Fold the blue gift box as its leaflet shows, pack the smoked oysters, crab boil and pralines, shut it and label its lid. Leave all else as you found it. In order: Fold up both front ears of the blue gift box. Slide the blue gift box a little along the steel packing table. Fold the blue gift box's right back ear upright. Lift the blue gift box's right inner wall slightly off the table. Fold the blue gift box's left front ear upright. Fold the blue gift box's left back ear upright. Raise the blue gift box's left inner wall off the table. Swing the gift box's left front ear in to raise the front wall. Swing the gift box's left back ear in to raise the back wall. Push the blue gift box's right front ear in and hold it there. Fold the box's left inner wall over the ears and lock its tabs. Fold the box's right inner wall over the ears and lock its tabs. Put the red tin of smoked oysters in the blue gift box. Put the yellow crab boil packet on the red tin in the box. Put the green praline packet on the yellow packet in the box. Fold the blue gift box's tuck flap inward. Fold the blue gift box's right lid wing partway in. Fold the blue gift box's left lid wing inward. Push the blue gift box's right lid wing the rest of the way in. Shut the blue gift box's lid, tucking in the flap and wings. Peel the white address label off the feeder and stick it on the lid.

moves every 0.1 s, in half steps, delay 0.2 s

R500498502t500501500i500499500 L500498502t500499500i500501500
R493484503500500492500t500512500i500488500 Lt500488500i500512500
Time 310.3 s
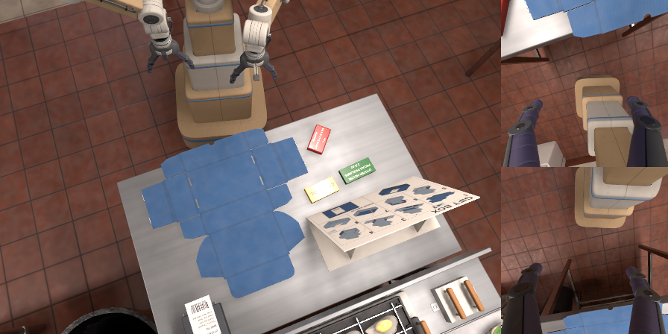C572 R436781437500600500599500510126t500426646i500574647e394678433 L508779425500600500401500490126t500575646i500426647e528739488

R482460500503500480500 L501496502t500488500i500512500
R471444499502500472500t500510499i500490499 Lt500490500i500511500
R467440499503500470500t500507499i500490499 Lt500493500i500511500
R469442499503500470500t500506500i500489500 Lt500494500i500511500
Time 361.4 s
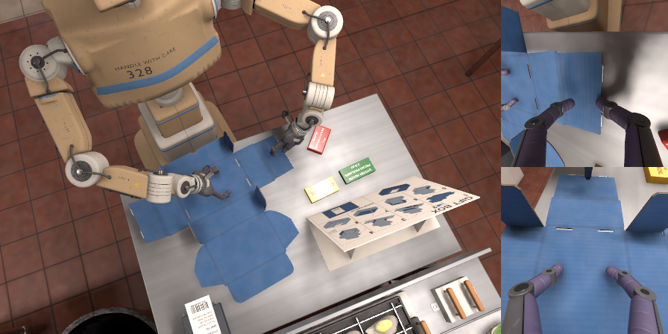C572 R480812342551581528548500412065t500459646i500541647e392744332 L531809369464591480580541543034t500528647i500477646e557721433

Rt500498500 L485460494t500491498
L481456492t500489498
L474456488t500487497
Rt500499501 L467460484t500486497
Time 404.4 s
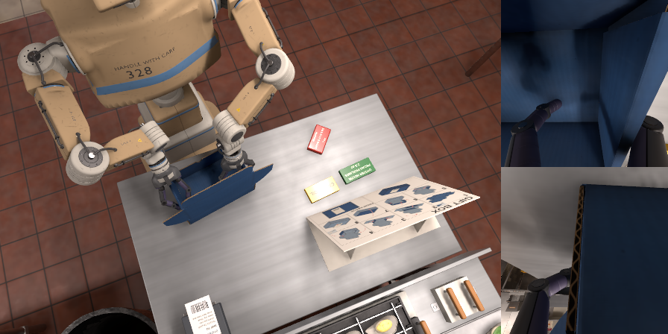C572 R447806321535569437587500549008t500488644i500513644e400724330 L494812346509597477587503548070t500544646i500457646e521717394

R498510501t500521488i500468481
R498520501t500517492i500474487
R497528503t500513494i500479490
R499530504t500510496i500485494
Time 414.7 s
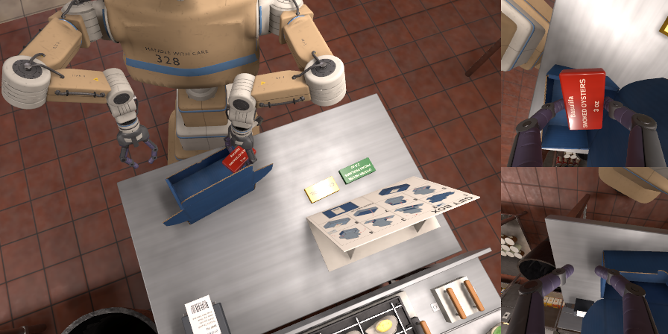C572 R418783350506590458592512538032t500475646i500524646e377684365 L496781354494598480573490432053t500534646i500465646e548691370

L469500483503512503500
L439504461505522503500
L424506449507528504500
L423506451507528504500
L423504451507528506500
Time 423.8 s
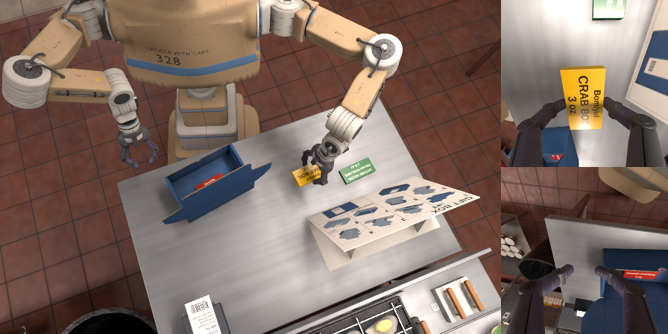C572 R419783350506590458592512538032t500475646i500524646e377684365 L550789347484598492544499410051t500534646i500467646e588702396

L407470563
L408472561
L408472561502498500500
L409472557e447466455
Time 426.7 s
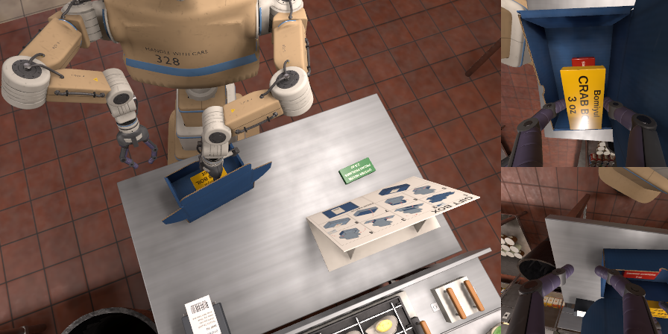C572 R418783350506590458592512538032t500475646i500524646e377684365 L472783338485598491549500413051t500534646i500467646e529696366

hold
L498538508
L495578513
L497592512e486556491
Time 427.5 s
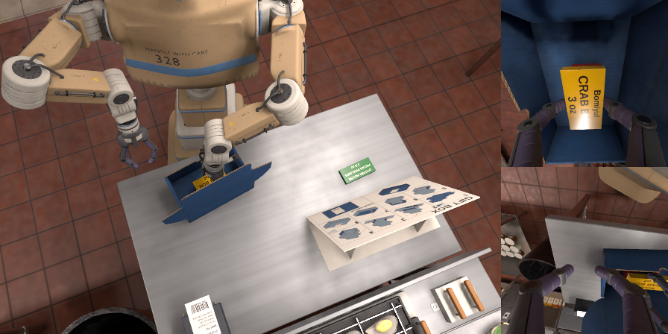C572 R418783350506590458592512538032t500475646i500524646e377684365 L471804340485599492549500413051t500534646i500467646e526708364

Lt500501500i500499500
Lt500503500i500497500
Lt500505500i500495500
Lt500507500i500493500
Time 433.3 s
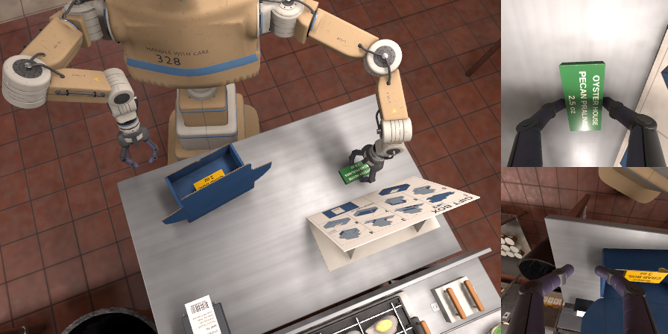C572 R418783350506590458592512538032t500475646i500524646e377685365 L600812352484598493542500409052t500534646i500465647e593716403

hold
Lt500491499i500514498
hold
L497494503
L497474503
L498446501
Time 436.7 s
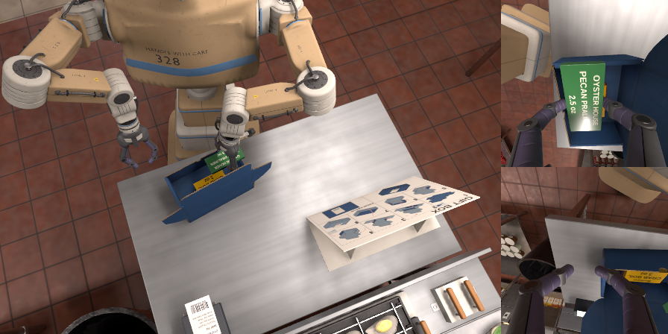C572 R418783350506590458592512538032t500475646i500524646e377684365 L480783350485599493548501412049t500533646i500467646e539697366

L458496451498498501500
hold
hold
hold
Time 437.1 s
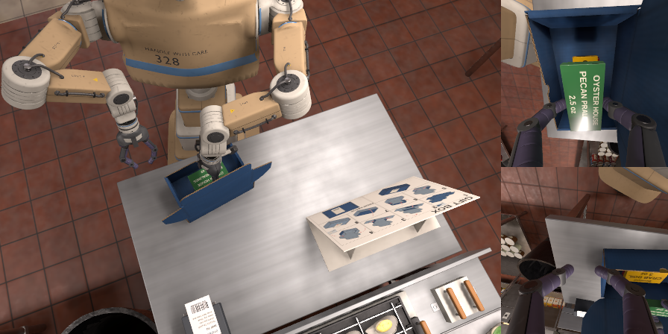C572 R418783350506590458592512538032t500475646i500524646e377684365 L470783339485599493549501413049t500533646i500467646e528699365

L504498501498500501500
hold
L501516502
L501550504
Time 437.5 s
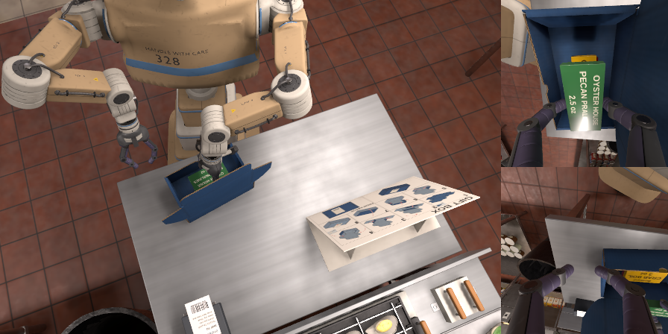C572 R418783350506590458592512538032t500475646i500524646e377684365 L471783339484598491549500413049t500533646i500467646e529699365

L501572504
L501572502
L501558502
L501542502
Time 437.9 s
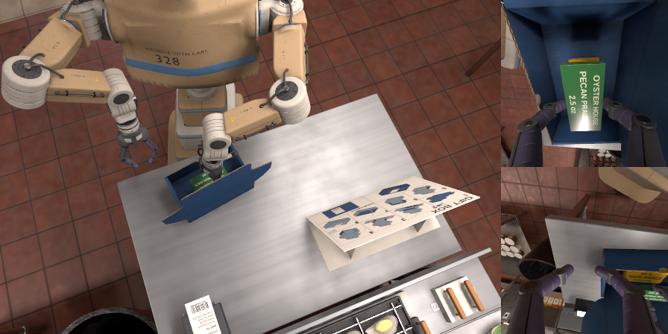C572 R418783350506590458592512538032t500475646i500524646e377684365 L471796339484598492549501413049t500533646i500467646e528707364

L500524502t500495499i500507499
Lt500499500i500501500
Lt500502500i500498500
Lt500504500i500496500
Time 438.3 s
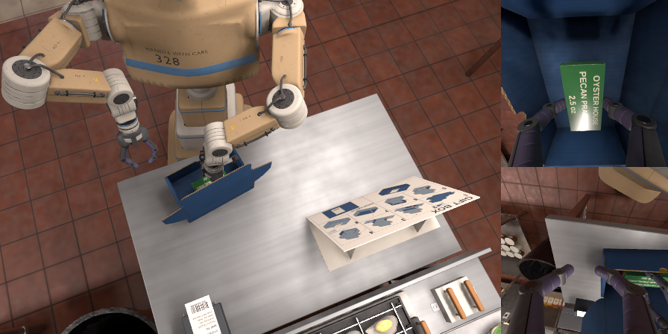C572 R418783350506590458592512538032t500475646i500524646e377684365 L470803339484598491549500413051t500534646i500466646e527711364

Lt500508500i500493500
hold
Lt500504500
hold
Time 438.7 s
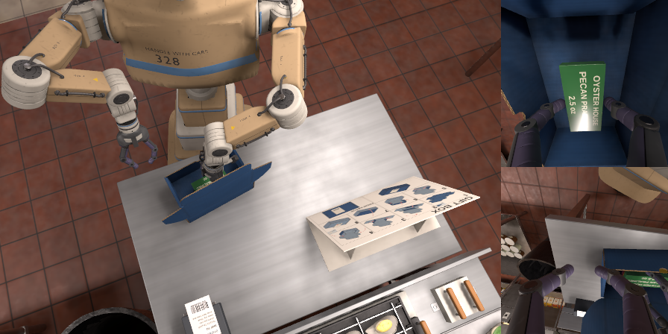C572 R418783350506590458592512538032t500475646i500524646e377684365 L470803339484598491549500413064t500541646i500460647e527712364

hold
Lt500499500
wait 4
L505498503
hold
hold
hold
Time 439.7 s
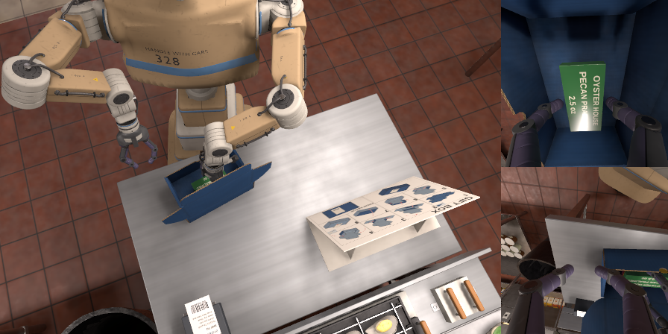C572 R418783350506590458592512538032t500475646i500524646e377684365 L471803339484598491549500413065t500541646i500459647e528711364

R509476490497486493500i500499500 L501470502
R516454475495474486500t500504499i500494498 L505442505500498498500t500495500i500505500
R520442468494468482500t500503500i500497500 L519430515499494498500e519452505
R519444470494466482500t500502500i500497500 L537436527497488497500t500495500i500505500e539452507
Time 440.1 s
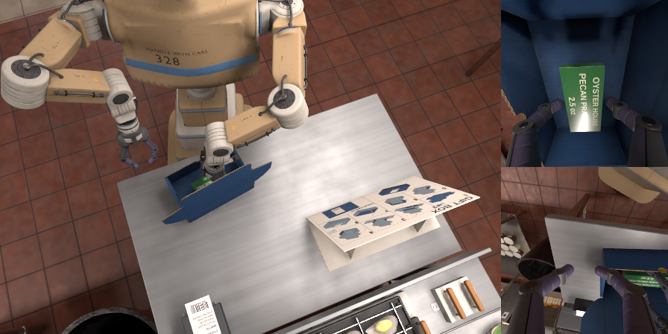C572 R420780348511590457589510544031t500475646i500523646e369684367 L471799339484598491549500413065t500541646i500459647e529708364

R522442466492466480500t500500501i500501501 L562448541495478497500t500496500i500505500
R522442466492466482500t500502500i500497500 L581464550493472496500t500496499i500505499
R522444466492466482500t500499500i500501500 L588472553493470496500t500498500i500503500
R522444466492466482500t500500501 L588474555493470494500t500496500i500505500e557458521
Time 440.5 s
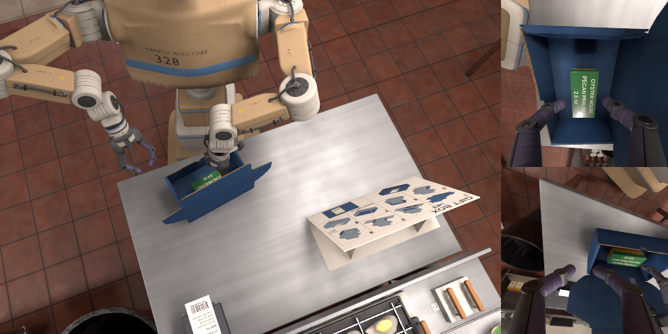C572 R424769341533585459578501563025t500478646i500520646e350687375 L480788345488598486559496419053t500535646i500465647e540700366

R520444466492466482500t500500501i500502501 L589474558493468494500t500500501i500500501e545446527
R518444467492466482500 L587474557493470494500t500501500i500499500e540440532
R520444466492466482500 L587474557493470494500i500498500e540448532
R522444466492466482500 L582476552493470494500e534454531
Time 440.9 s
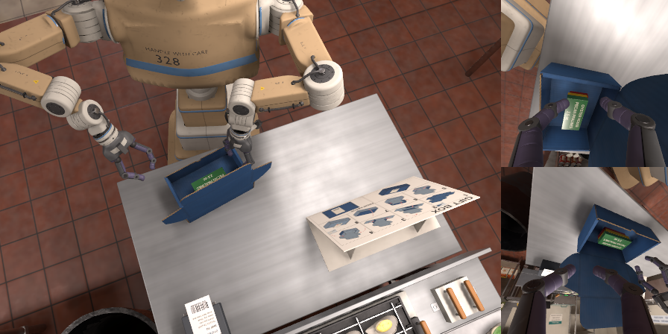C572 R429757334552578465560496580026t500479647i500521647e342691380 L498782356494597478575490434047t500532646i500468647e551690371

R523444464494466482500 L555484535497480495500e520468521
R520446466494466482500 L523492516
R521444464492466482500
R521444464492468482500
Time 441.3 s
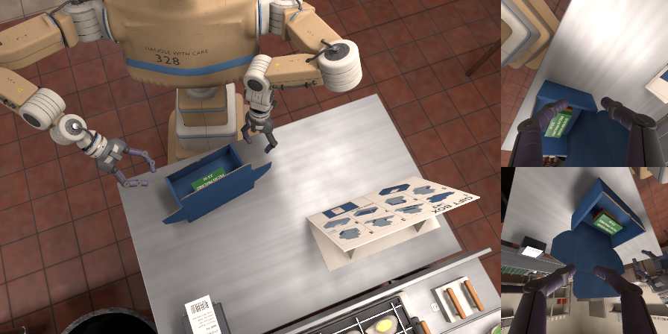C572 R434745326570568478535493593026t500479647i500521647e342692379 L512779364501597474584485448050t500534646i500467647e555683376

R522444466494466482500 L501500502500500500500
R524446469494466482500
R524444467492466482500 L501498504
R522448468494470482500
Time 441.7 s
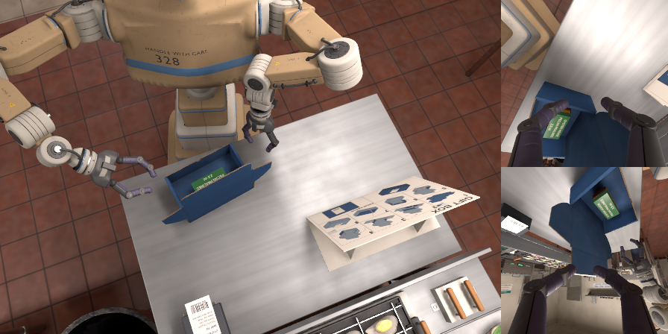C572 R437735319581558492514494599026t500479647i500521647e349692373 L512779364501597474584485448050t500534646i500467647e555683376

R515466481496482489500
R505486495499494496500
hold
hold
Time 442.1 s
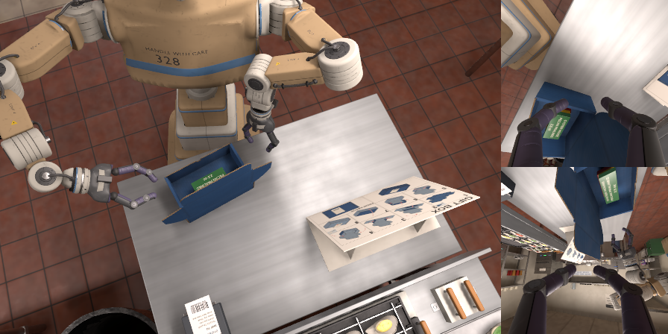C572 R441727314586550505496497600026t500479647i500521647e357692369 L512779364501597474584485448050t500534646i500467647e555683376

B500500501
B500496508
R501498504 B499488522
B499479538
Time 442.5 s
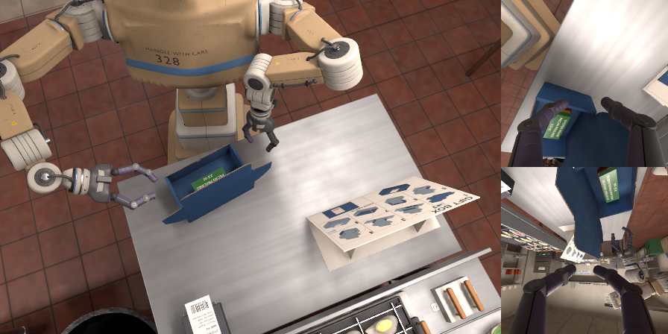C572 R441726314586550505496497600026t500479647i500521647e357692368 L512779365501597474584485448050t500534646i500467647e555683377

B499471552
B499465563
B499461570
B500459574
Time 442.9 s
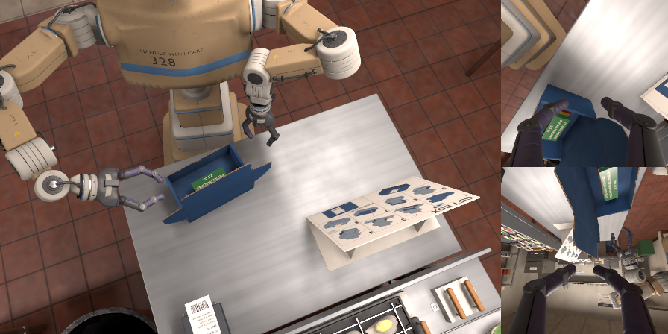C572 R447726313585550515484497599026t500479647i500521647e356692354 L511779371504597474590485458050t500534646i500467647e552683390

B500460574
B499462569
B499466561
B499472550
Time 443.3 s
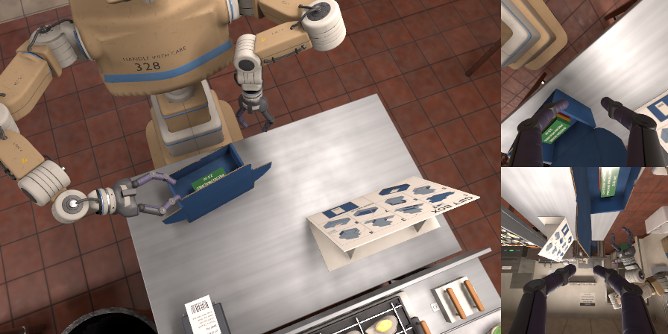C572 R457727312580550533464497593026t500479647i500521647e360692334 L508779383509597476596485478050t500534646i500467647e544683410

B499479538
B499489520
hold
hold
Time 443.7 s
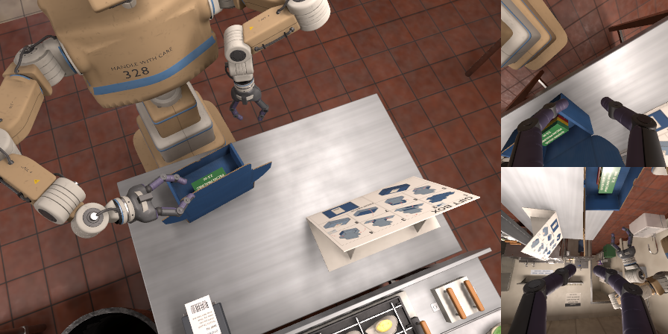C572 R463727312575550543452497587026t500479647i500521647e364692323 L504779389513597477598485491050t500534646i500467647e538683420

hold
hold
hold
hold
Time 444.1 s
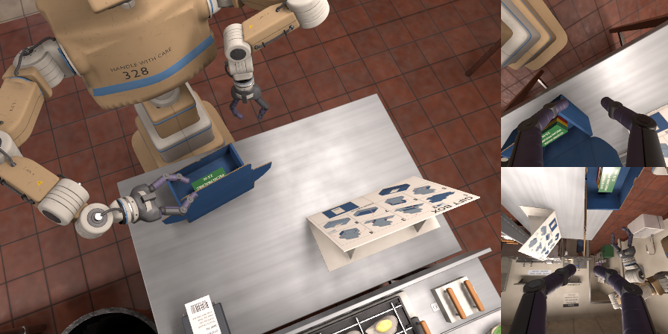C572 R464726313575550543451497587026t500479647i500521647e363692323 L504779390512597477599485491050t500534646i500467647e538683420

L500498502
hold
hold
R505510505 L498498491494514507500
R509520506498498500500 L494500480489528512500
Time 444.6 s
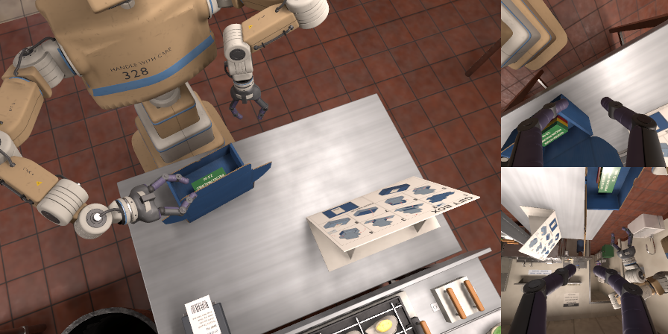C572 R464726313575550543451497587026t500479647i500521647e363692323 L504779389513597477599485491050t500534646i500467647e538683419

R509518506 L496502474484534515500
L496502474484534517500
L493502476486534517500
L493502476486534517500
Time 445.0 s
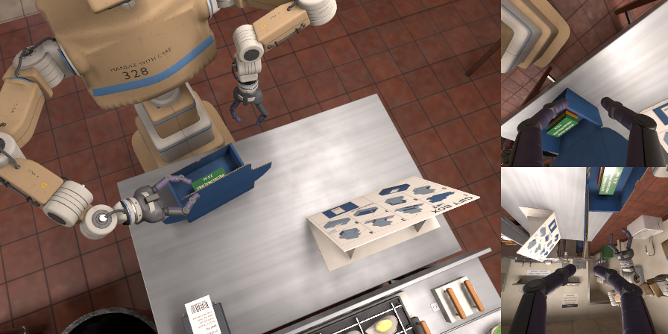C572 R465730313575550544451498587026t500479647i500521647e365694323 L503779383495594467595494468050t500534646i500467647e547690429

L494502474484534515500
L494502472484534515500
L494502472484534515500
L494502472484534517500
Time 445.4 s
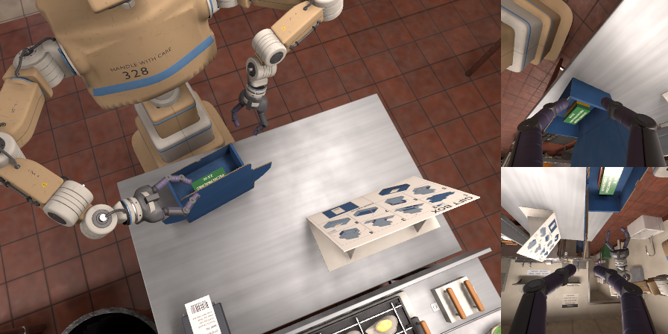C572 R465730313575550543451498587026t500479647i500521647e365694323 L501780378478590462586499449050t500534646i500467647e555700439

L494502472484536517500
L494500472484534517500
L494500472484534517500e502518500
L492502472484534517500e498516489
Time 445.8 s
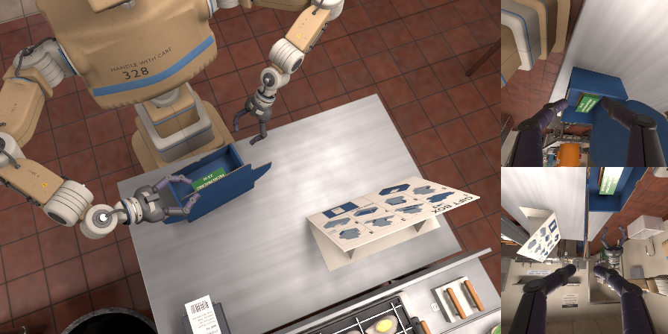C572 R465730313575550543451498587026t500479647i500521647e365694323 L500781372459582460571502430050t500534646i500467647e557707445

L492502472484534515500e498522481
R498498501 L494502474484532515500e497524477
L495498485489520510500
L497498495
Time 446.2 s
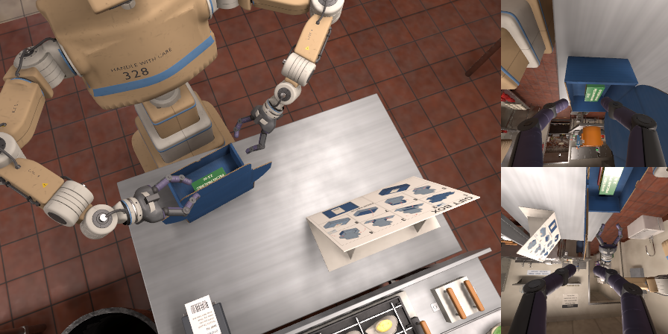C572 R465730313575550543451498587026t500479647i500521647e365694323 L499782366441572464552501415050t500534646i500467647e557711442

hold
hold
hold
hold
L498498501
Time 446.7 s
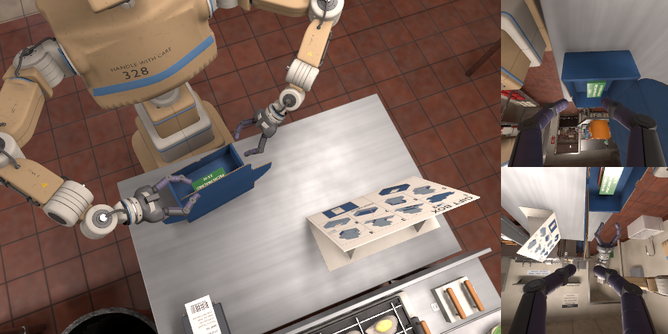C572 R465730313575550543451498587026t500479647i500521647e365693323 L498782365438570465550500413050t500534646i500467647e556711441

L496498501
hold
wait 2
R497520503t500506500i500494500 L496508501
R495542505499500498500 L492518498
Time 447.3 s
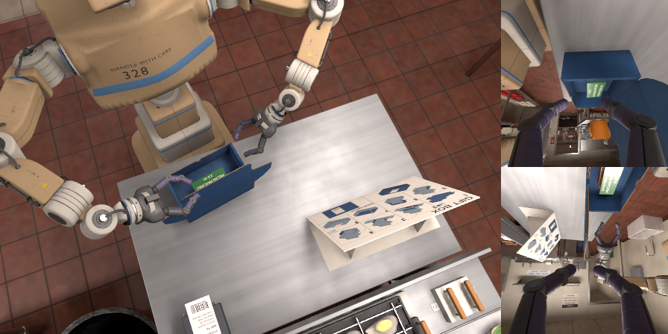C572 R465730313575550544451498587026t500479647i500521647e365693323 L498782365438570465550500413050t500534646i500467647e556711441

R495552505t500506500i500494500 L491524496
R497546503498502500500t500506499i500494499 L491522496
R497542503t500506500i500494500 L490522498
R497536503t500506500i500494500 L490522498
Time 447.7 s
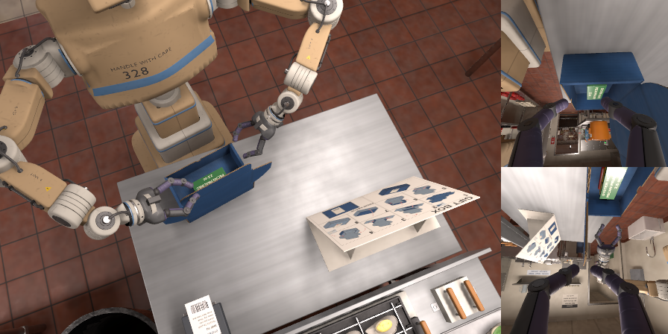C572 R465739313575550543451499587011t500486646i500515647e363698322 L497786364438570465550500413050t500534646i500467647e556714439

R497522503t500505500i500495500 L492522498
Rt500505500i500494500 L494520499
Rt500501499i500498499 L496516501
Rt500508496i500488494 L498514501
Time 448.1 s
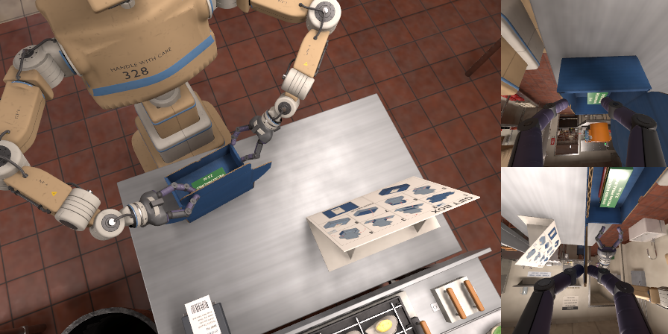C572 R465745313575550542451499587001t500492647i500509647e363701321 L495791363438570465550500413050t500534646i500467647e555717437

R500498502t500516491i500477487 L500512502
R500498502499500498500t500520488i500471482 L500514502
R497498505487500493500t500519489i500472483 L499516504
R493498511475500486500
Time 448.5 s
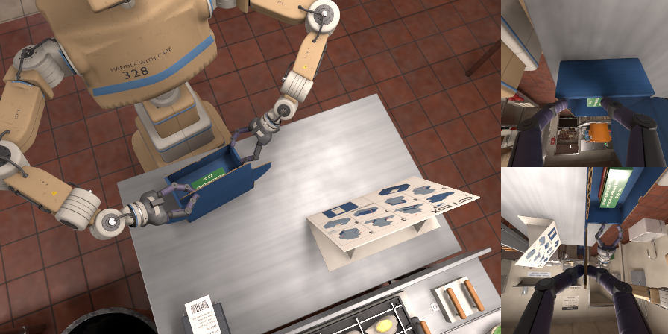C572 R465745314575550542451499587000t500494646i500508646e363701321 L495792363438570464550500413050t500533646i500466646e555718436

R491498512467500482500 L499514504503502497500
R491498512466500480500 Lt500502501i500502501
R491498514466500480500
R491500514467500482500 Lt500500501
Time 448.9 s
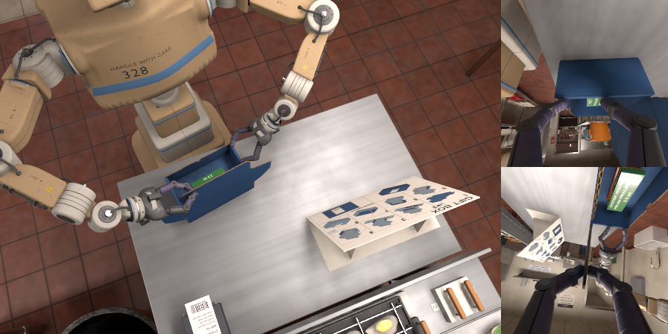C572 R464745315580549534452520586000t500494645i500507646e355702321 L495792362438570465549500413050t500533645i500466646e555718436

R491500514467500482500 Lt500496500i500507500
R491500514465500482500 Lt500492499i500513498
R491502514466500480500 L499516506t500491499i500514498
R488504518466500480500e468512507 Lt500493498i500513498
